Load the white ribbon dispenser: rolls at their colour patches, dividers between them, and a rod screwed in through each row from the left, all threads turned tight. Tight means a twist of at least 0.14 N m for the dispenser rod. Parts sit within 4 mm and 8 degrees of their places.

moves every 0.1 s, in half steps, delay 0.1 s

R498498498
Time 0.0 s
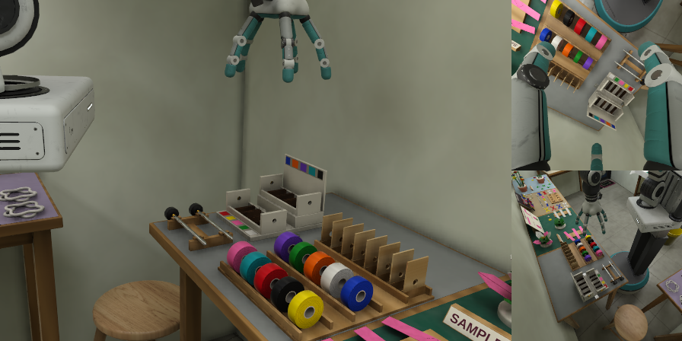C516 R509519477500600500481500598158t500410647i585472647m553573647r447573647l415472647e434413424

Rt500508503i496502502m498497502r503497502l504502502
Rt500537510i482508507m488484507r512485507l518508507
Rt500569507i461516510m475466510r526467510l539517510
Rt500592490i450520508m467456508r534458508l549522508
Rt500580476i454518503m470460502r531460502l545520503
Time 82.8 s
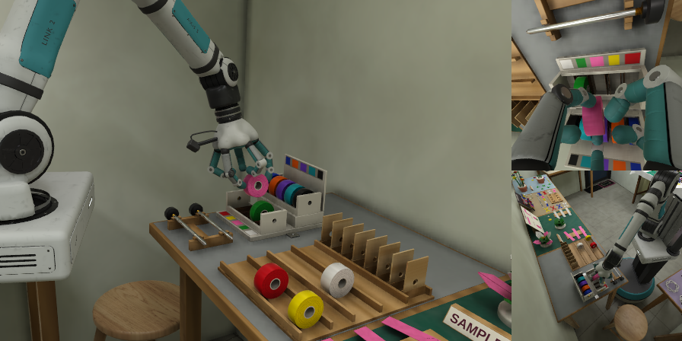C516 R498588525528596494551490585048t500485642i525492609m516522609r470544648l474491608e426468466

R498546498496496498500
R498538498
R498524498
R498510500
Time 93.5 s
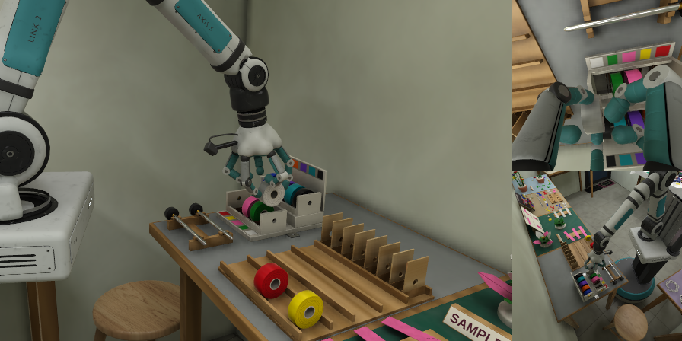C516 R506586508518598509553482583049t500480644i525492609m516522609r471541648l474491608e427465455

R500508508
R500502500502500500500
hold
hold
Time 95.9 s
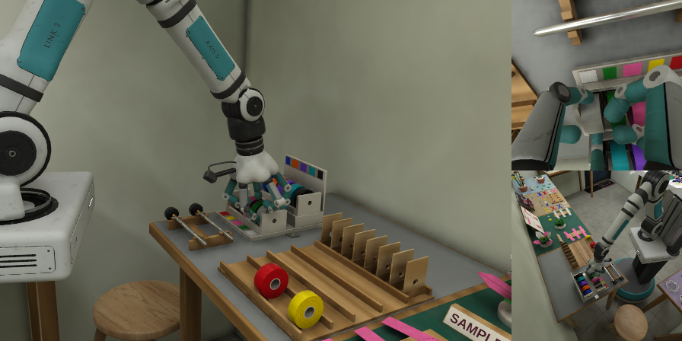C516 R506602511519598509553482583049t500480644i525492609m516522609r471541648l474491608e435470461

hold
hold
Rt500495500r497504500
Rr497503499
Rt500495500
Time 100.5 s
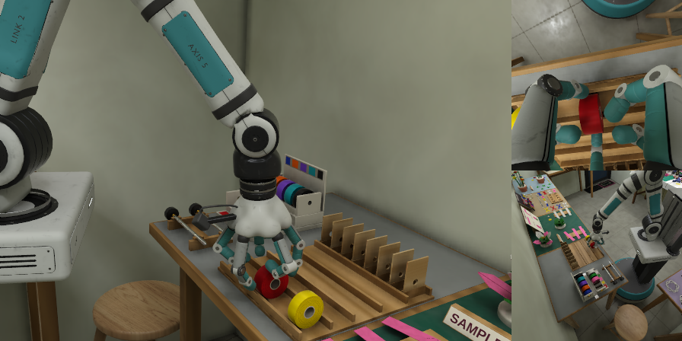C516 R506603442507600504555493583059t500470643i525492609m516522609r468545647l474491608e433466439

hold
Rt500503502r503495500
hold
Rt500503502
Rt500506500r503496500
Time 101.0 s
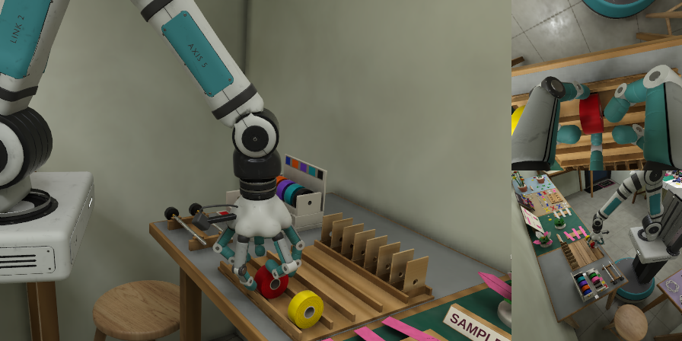C516 R506603442507600504555493583055t500472645i525492609m516522609r470541647l474491608e432466439

Rt500507499r503496500
Rt500508498r503496500
Rt500509497r503496500
Rt500510496
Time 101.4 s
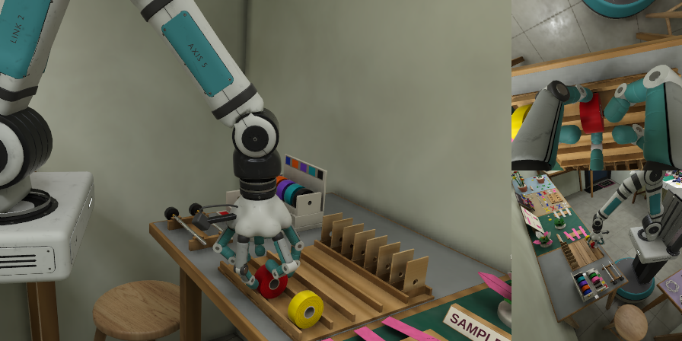C516 R506603442507600504555493583049t500478645i525492609m516522609r471540647l474491608e432466439

Rt500510496
Rt500506497
Rt500502499r504493499
Rt500497500
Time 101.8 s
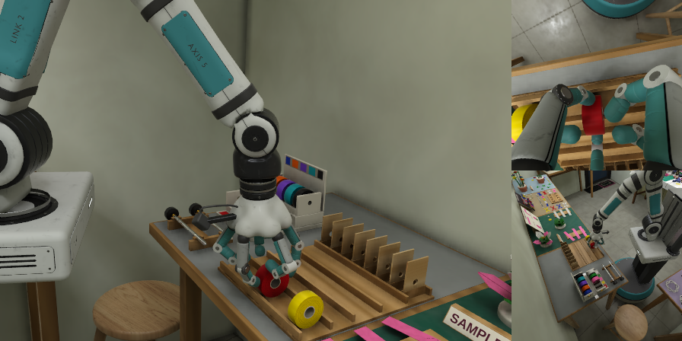C516 R506603442507600504555493583048t500483644i525492609m516522609r470542648l474491608e432466439

hold
R498488498
R498474498t500503498
R498450498t500506497
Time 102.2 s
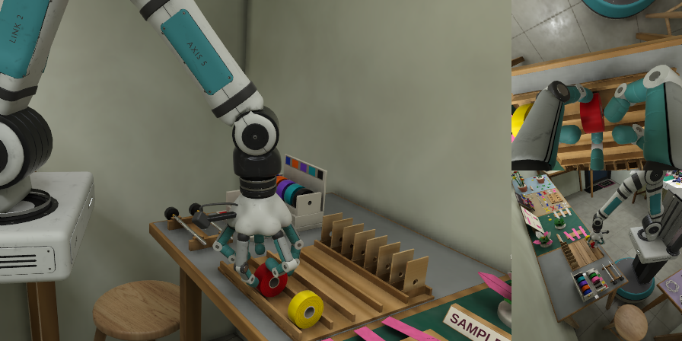C516 R506602442507600504555493583049t500478645i525492609m516522609r472540648l474491608e432465439

R496432500t500509496
R496428520
R495438546502500498500
R496462576502500496500
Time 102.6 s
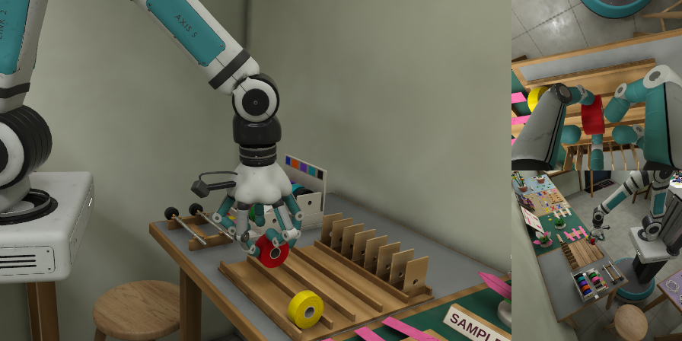C516 R505588445508600504555492583048t500482643i525492609m516522609r471542648l474491608e422463439

R496484596502500496500
R498494606504500496500
R496496606504500496500
R494498606504500496500
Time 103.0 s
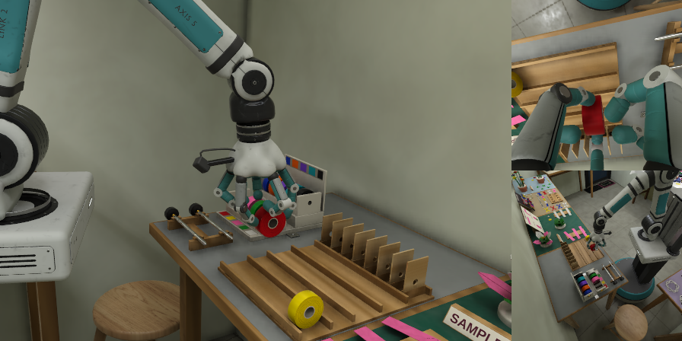C516 R504585466511599505555489583048t500483643i525492609m516522609r470542648l474491608e418462442

R492498604504500496500
R488498604504500496500
R482498604504498496500
R476500603504498496500
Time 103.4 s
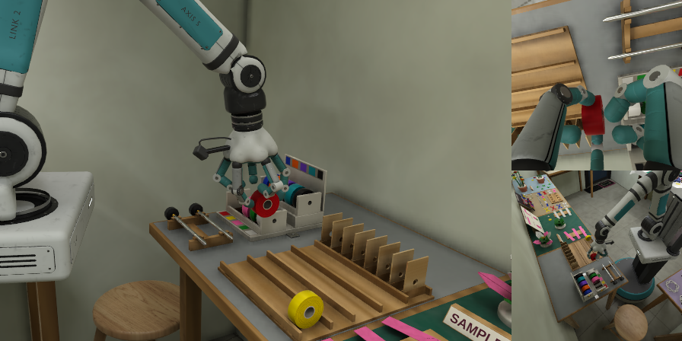C516 R502585489514599507555487583048t500482643i525492609m516522609r470542648l474491608e420463446

R474500601
R472500599504498496500
R472500599
R472500599
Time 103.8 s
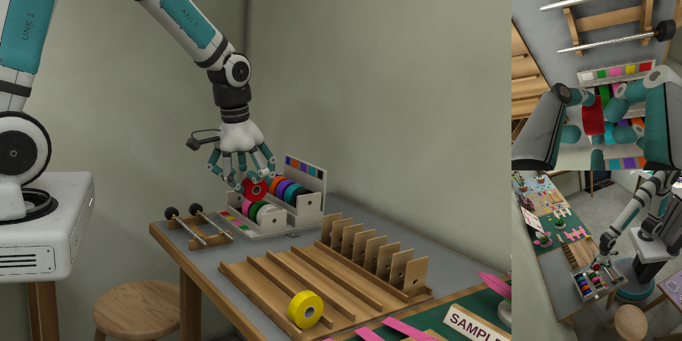C516 R496585511516598509553484583048t500483643i525492609m516522609r470542648l474491608e422464453

R474500599502500498500
R478504588502498496500
R482510570
R491514542
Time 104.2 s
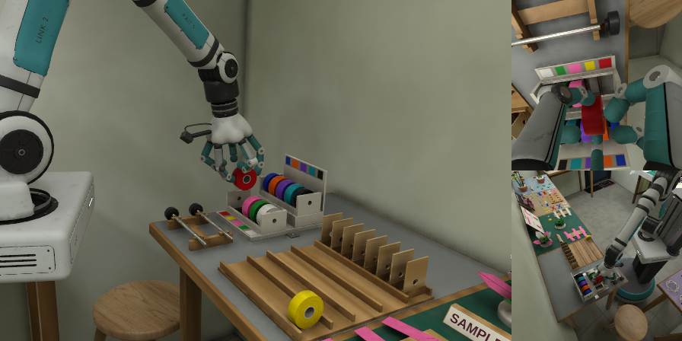C516 R491586530518598509553483583048t500482643i525492609m516522609r470542648l474491608e424466462

R498514520
R500508506
hold
hold
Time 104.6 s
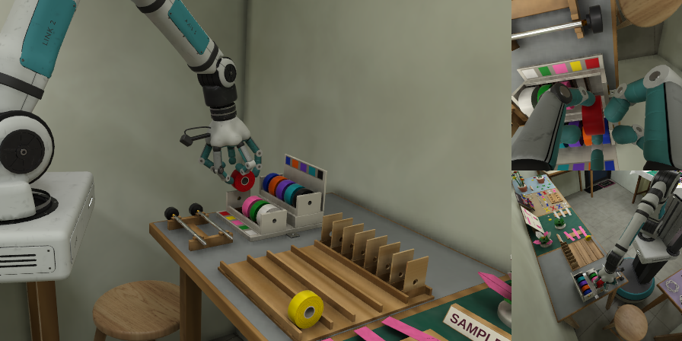C516 R490589537518598509552482583048t500483643i525492609m516522609r470542648l474491608e426468466

hold
R500510498500498498500
R500524500
R498530502500498500500
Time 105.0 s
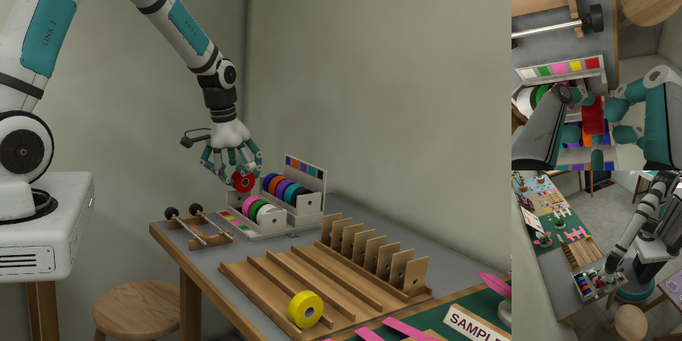C516 R490590537519598510552482584048t500482643i525492609m516522609r470542648l474491608e426469467

R496530504
R496528504
R496524500
R498522498
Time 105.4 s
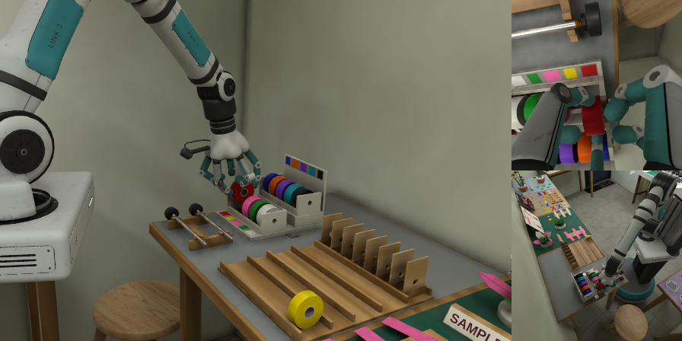C516 R490597538518598510551482584048t500483643i525492609m516522609r470542648l474491608e429471470

R498520498
R498516496
R498512496
hold
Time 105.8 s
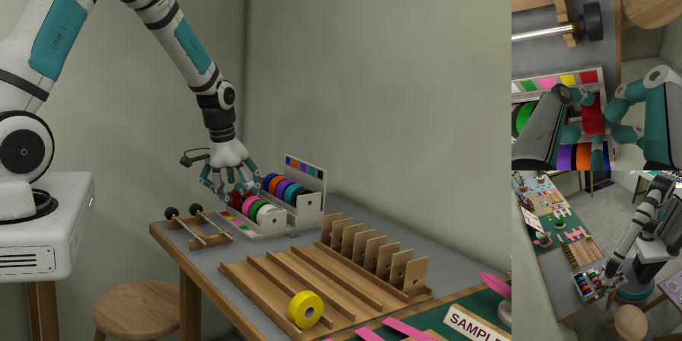C516 R490602538518598510551482584048t500482643i525492609m516522609r470542648l474491608e431472472

R500500498
hold
hold
Rt500496499r498502500
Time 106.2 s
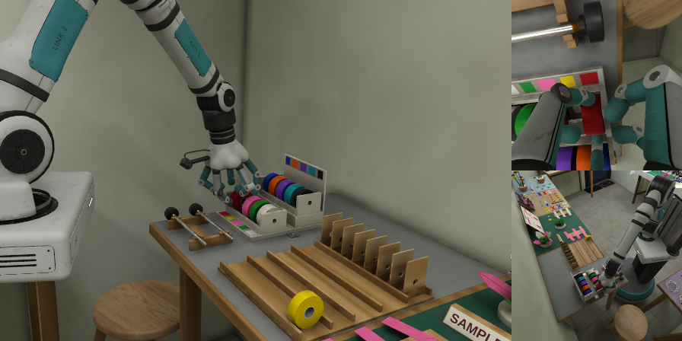C516 R490602538518598510551482584048t500483643i525492609m516522609r470542648l474491608e431472473

Rt500495500r498502499
hold
Rt500495500r498502499
Rt500495500
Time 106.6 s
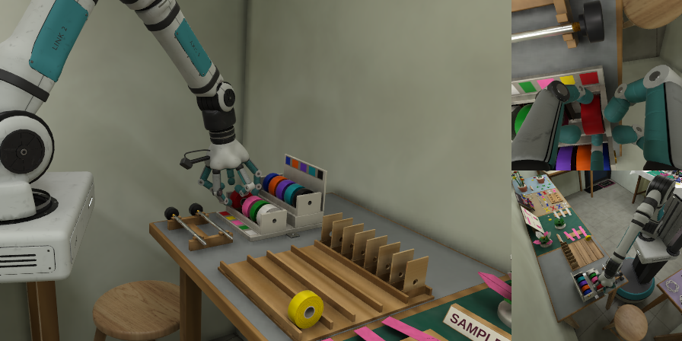C516 R490602538518598510551482584053t500478643i525492609m516522609r469544648l474491608e431472473

Rt500495500r499500499
Rt500495500
Rt500496500
Rt500498499
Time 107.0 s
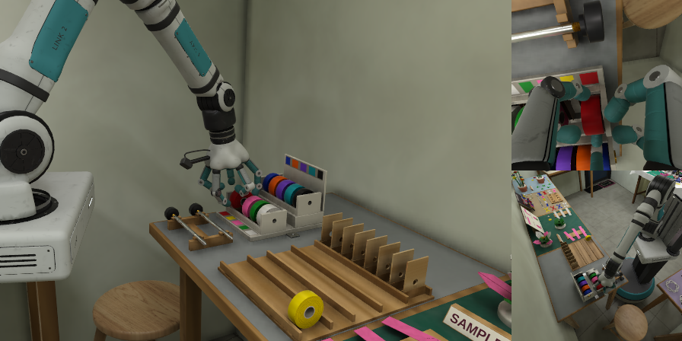C516 R490602538518598510551482584057t500472643i525492609m516522609r468544647l474491608e431472473

Rt500501499
Rt500501499
Rt500500501
R498496498t500498502
R496486498t500497503
R496474494t500497502
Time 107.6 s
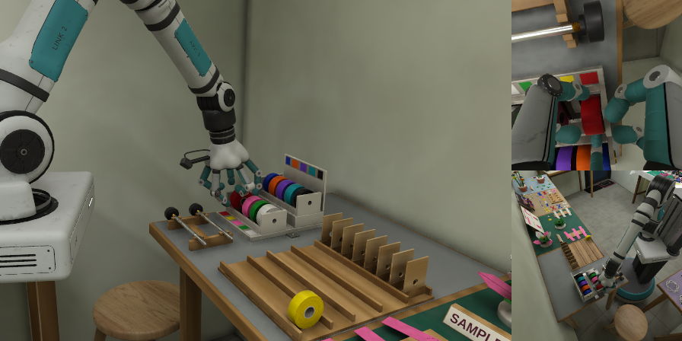C516 R490602538518598510551482584058t500471643i525492609m516522609r468544647l474491608e431472473

R498462480
R503456462498502502500
R515460436498502506500
R526472411496502508500
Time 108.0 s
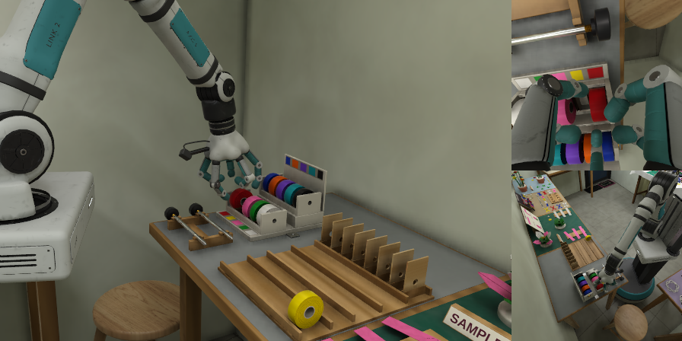C516 R490596535518598510551482584060t500468645i525492609m516522609r468544647l474491608e428469467

R532480399496502508500
R532482397496502508500
R532482397496502508500
R532482397496502508500
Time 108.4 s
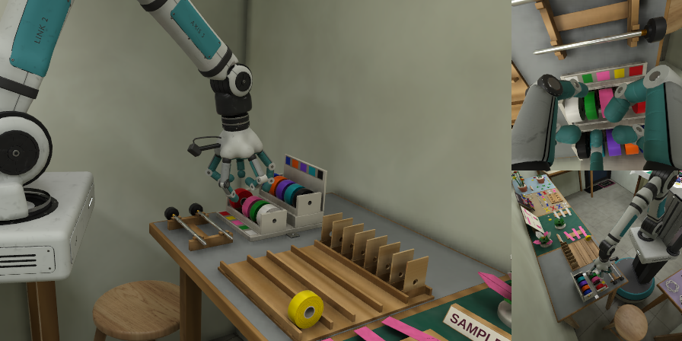C516 R497590514512599507554488583060t500468645i525492609m516522609r468544647l474491608e427466458

R528488397498502506500
R524492395498502504500
R522496392
R520498392
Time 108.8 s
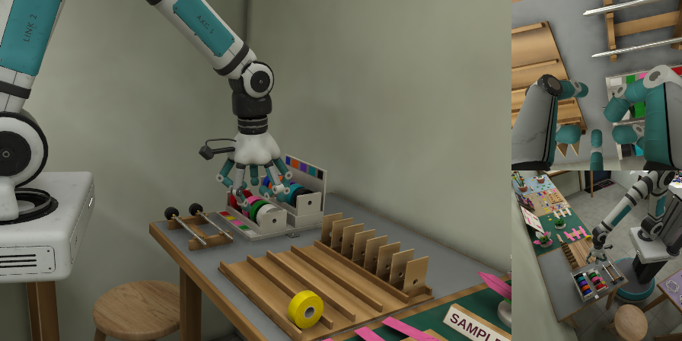C516 R504588491507600505555491583060t500468645i525492609m516522609r468544647l474491608e426465450

R518500392
R518502392
R520502392
R520500392
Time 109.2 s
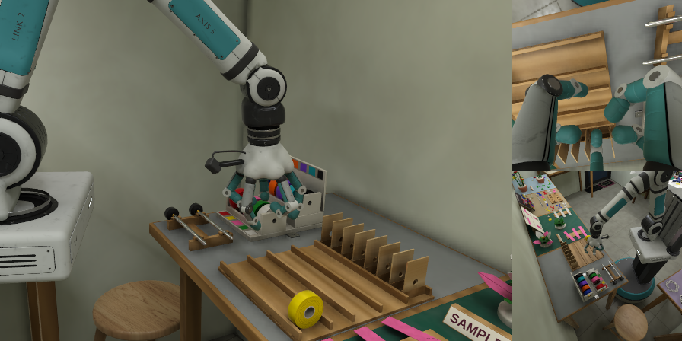C516 R508588468507600505555492583060t500468645i525492609m516522609r468544647l474491608e426464444

R518500392
R518500392
R518502392
R518502394
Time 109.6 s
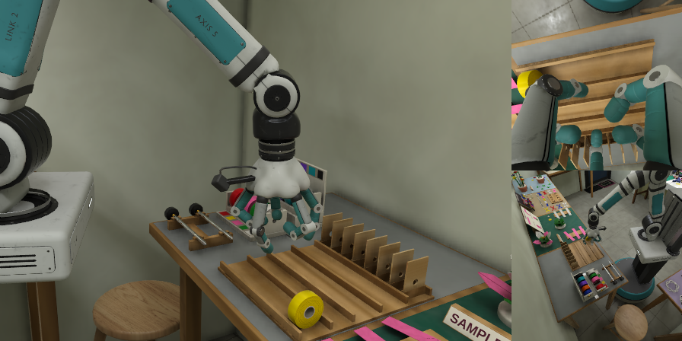C516 R513589448507600505555492583060t500468645i525492609m516522609r468544647l474491608e428464439

R516500404
R514500420
R509500444
R505500466
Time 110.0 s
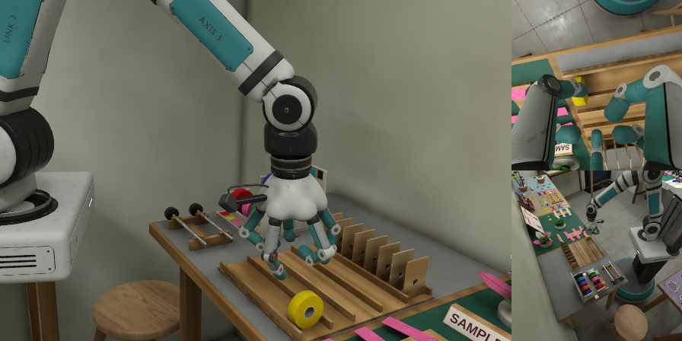C516 R517589427507600505555492583060t500468645i525492609m516522609r468544647l474491608e432466434

R502498484
hold
hold
hold
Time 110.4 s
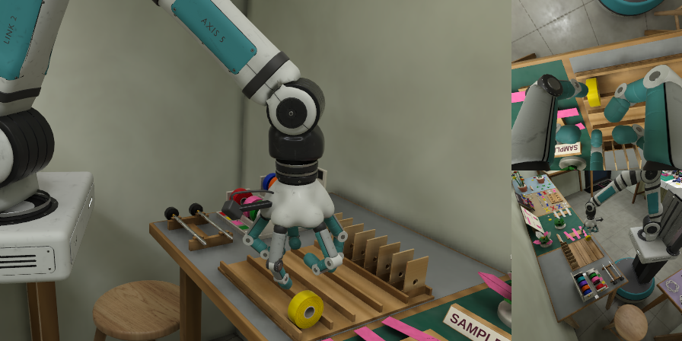C516 R519589420507600505555492583060t500468645i525492609m516522609r468544647l474491608e434466432

hold
hold
R498500502
hold
hold
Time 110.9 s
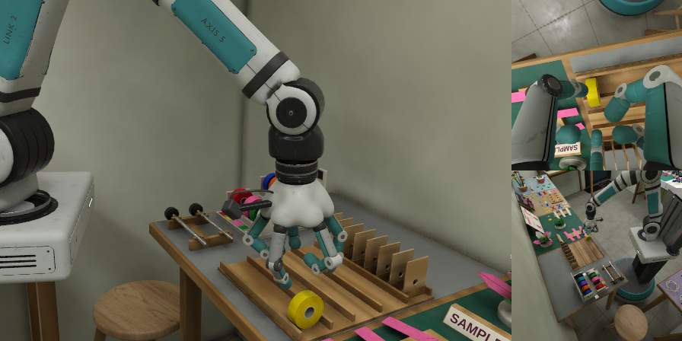C516 R519589420507600505555492583060t500468645i525492609m516522609r468544647l474491608e434466433

hold
R498506498t500502499
R498516498
R498528498
R498538498
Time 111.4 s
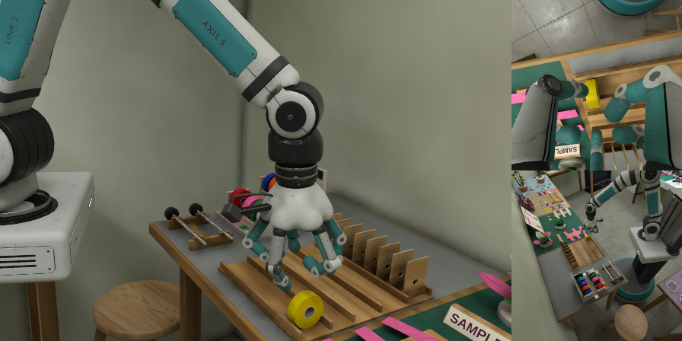C516 R518591421507600505555492583059t500469644i525492609m516522609r468544647l474491608e435467432

R498544500
R498542500
R498532500
R496520498
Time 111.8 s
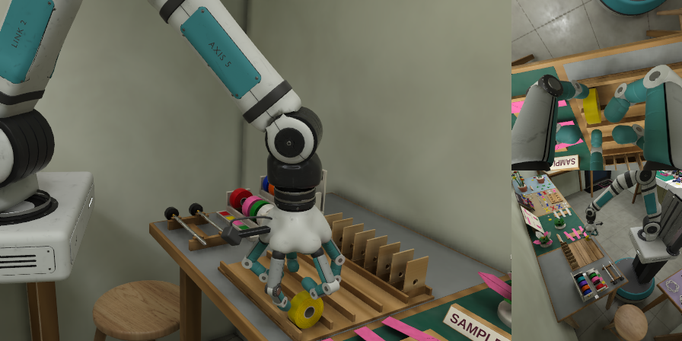C516 R519599421507600505555492583059t500470644i525492609m516522609r468544647l474491608e440469431

R496508498
hold
R500498500
hold
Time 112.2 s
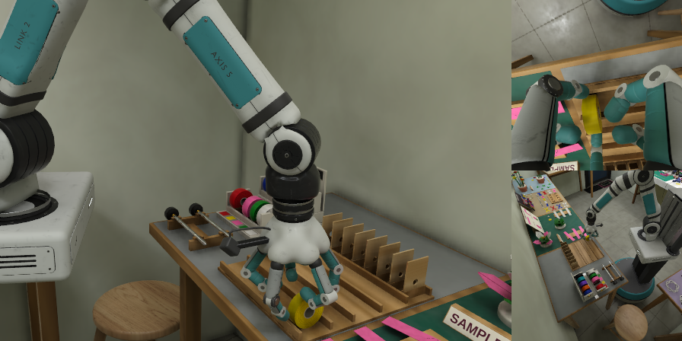C516 R518603420507600505555492583059t500470644i525492609m516522609r468544647l474491608e442470431

hold
hold
Rt500503502r503496500
hold
Rt500504501
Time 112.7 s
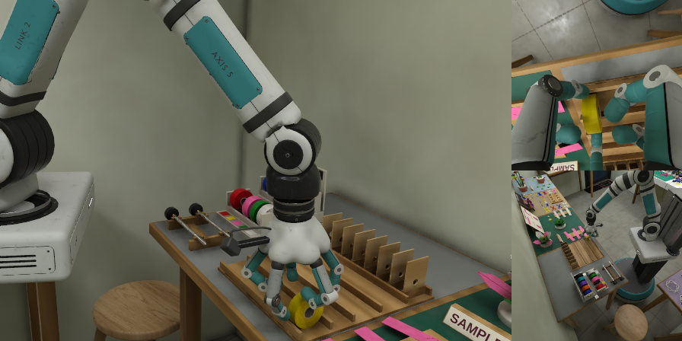C516 R518603420507600505555492583058t500470644i525492609m516522609r468544647l474491608e442470431

Rt500506500r502497501
Rt500507499r502497501
Rt500507498r503497500
Rt500507497r503496500
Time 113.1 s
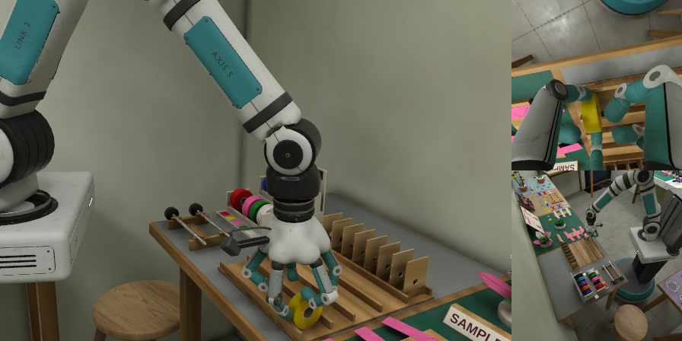C516 R518603420507600505555492583051t500477645i525492609m516522609r471540647l474491608e442470431

Rt500508496r504495499
Rt500509496
Rt500507497
Rt500504498
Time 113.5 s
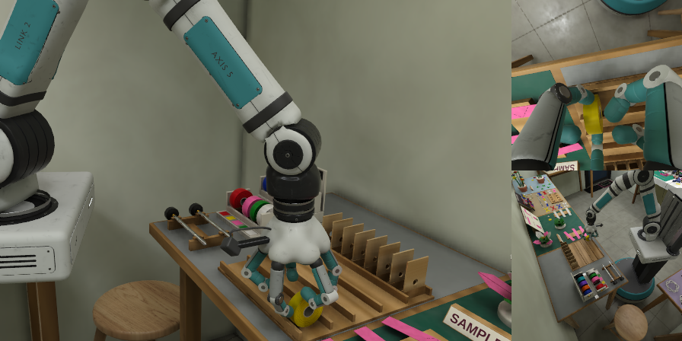C516 R518603420507600505555492583048t500482643i525492609m516522609r471542648l474491608e442470431

Rt500500499
Rt500497500
R498488498
R498472498
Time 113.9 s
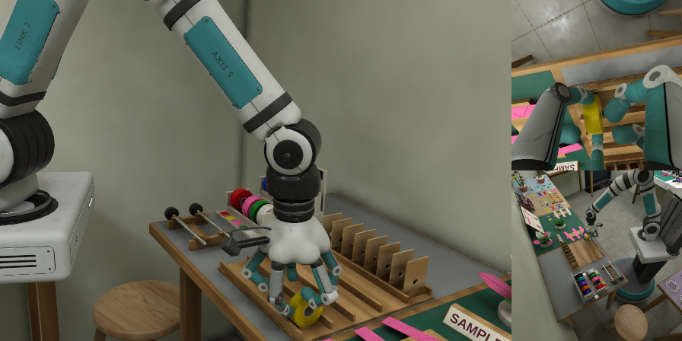C516 R518603420507600505555492583049t500480644i525492609m516522609r472541647l474491608e442470431

R496446498t500506497
R496428504t500510496
R491430528500500498500
R487444556t500509496
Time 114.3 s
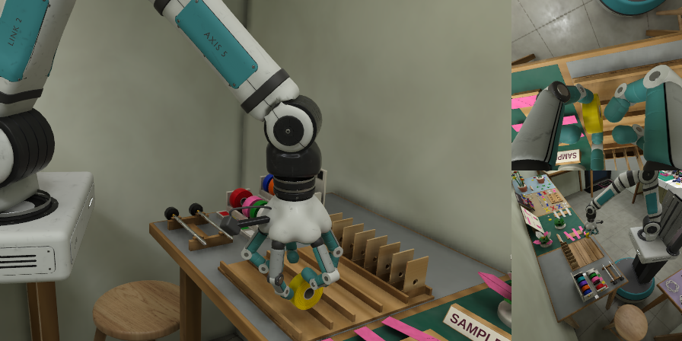C516 R518595420507600504555492583048t500479644i525492609m516522609r472540647l474491608e435467432

R480466584502500498500t500505497
R478486600t500502499
R476496607502500498500
R476498607502500496500
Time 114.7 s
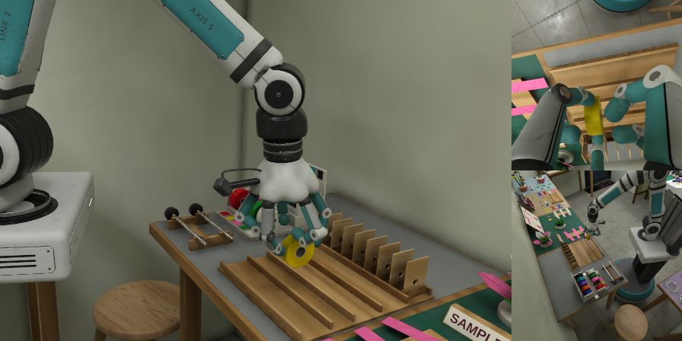C516 R514585437509599505555491583048t500483643i525492609m516522609r471543648l474491608e426464437

R474498605504500496500
R476496605
R476496605504500498500
R476498605
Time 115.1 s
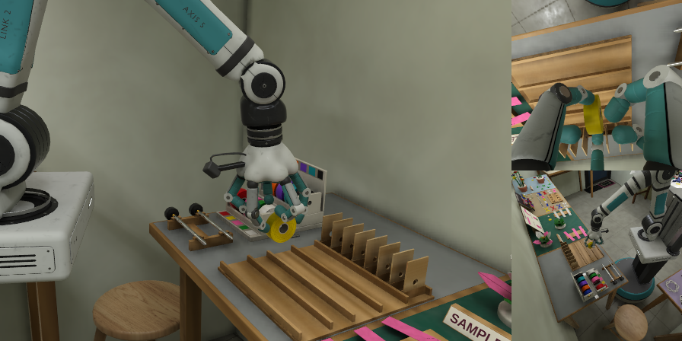C516 R509585460511599506555489583048t500481644i525492609m516522609r471542648l474491608e421463442

R476498605502500496500
R476498607500498494500
R476498607498498494500
R476500605496498492500
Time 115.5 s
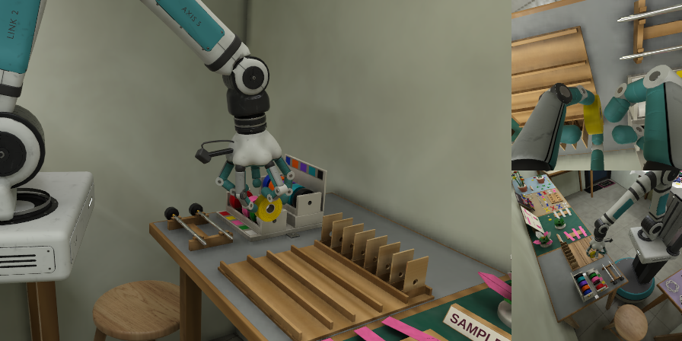C516 R504585481514599506555487582048t500481644i525492609m516522609r471542648l474491608e420463446

R476500605492498492500
R474500605492498490500
R474502607492498490500
R474502603492498490500
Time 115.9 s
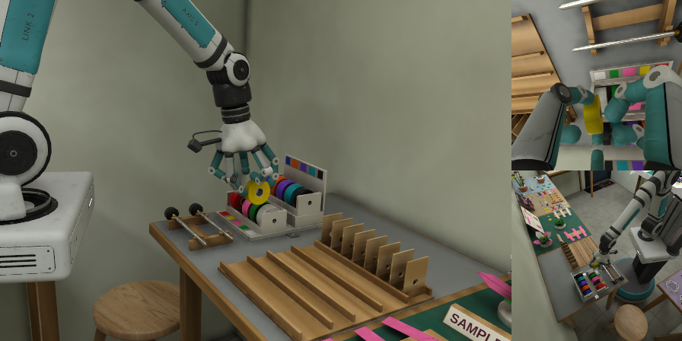C516 R498585507521598500553489584048t500481644i525492609m516522609r471542648l474491608e422464454

R478504594492498492500
R484506578494498494500
R491510550496500496500
R497512526
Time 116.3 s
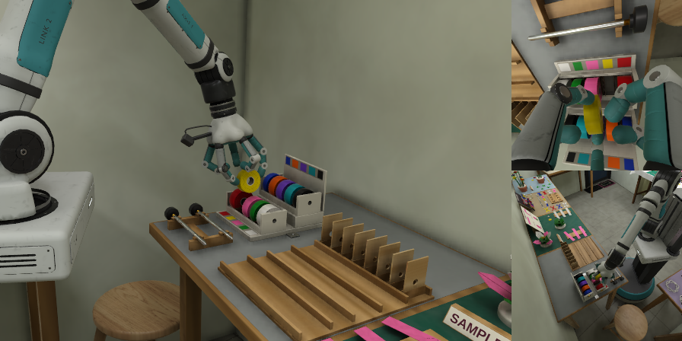C516 R493586528527596494551491586048t500481644i525492609m516522609r471542648l474491608e425468466

R500506510
hold
R498498498
hold
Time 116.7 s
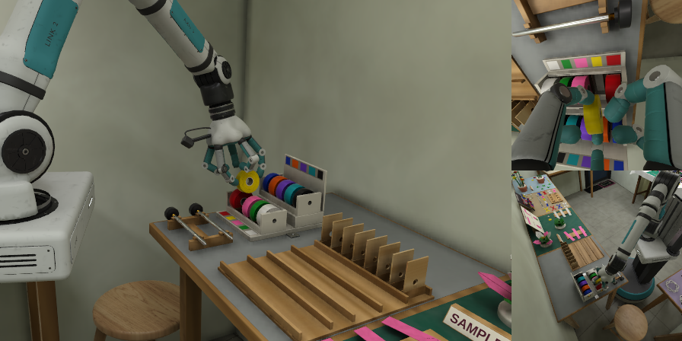C516 R493588532528596493551491585048t500481644i525492609m516522609r471542648l474491608e426469469

hold
hold
R500498496
hold
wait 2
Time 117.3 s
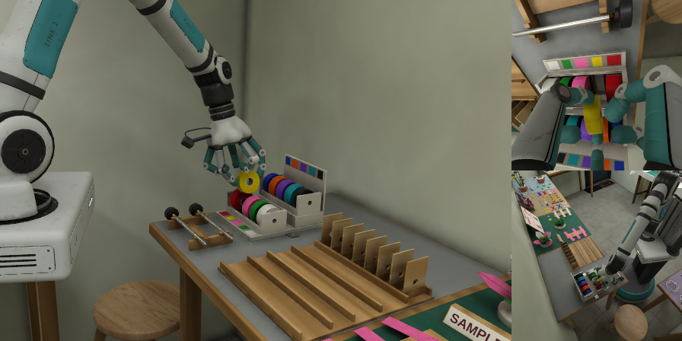C516 R493588532528596494551491585048t500481644i525492609m516522609r471542648l474491608e426469469

R500518498
R502540498500502498500
R500546500
R498538500
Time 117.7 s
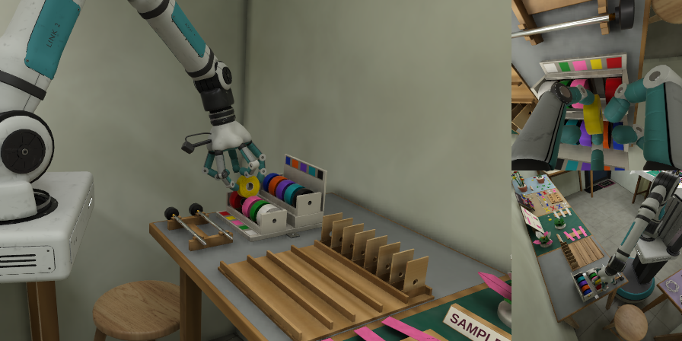C516 R494593532528596493552491585048t500481644i525492609m516522609r471542648l474491608e428471471

R498522500
R498510500
R496500502
R494498502502500502500
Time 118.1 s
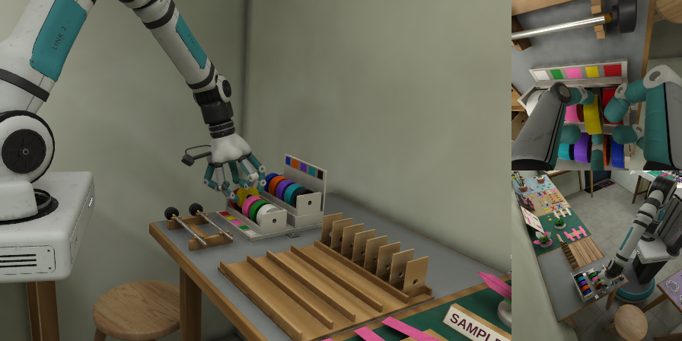C516 R494599532528596493552491585048t500481644i525492609m516522609r471542648l474491608e430472474

R498498496514498508500
R504498490526498515500
R506500486526498515500
R504508488518500510500
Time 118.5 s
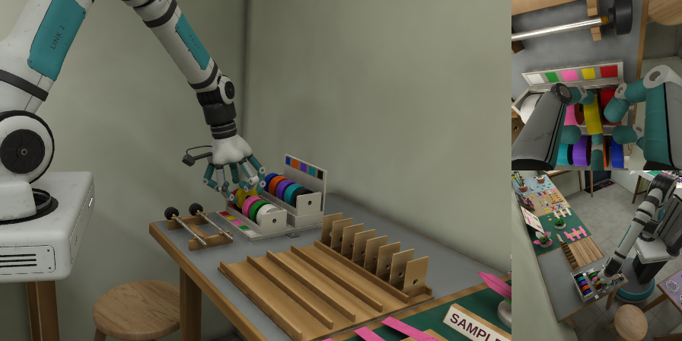C516 R493599532522597503552486584048t500481644i525492609m516522609r471542648l474491608e430471471

R502512494510500504500
R500514496
hold
R500500496500502500500
